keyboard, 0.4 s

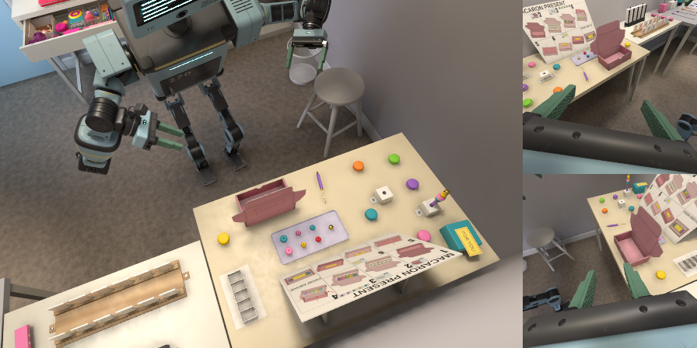R -292 718 521, 78 62 3, 14 -14 -98, 46. L 106 748 844, -23 51 -83, -89 24 40, 110. Base. Camera 1752, -5 87 48, 100 6 0

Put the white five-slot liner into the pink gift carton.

R> d9 f59 s81 i3 e3 j8
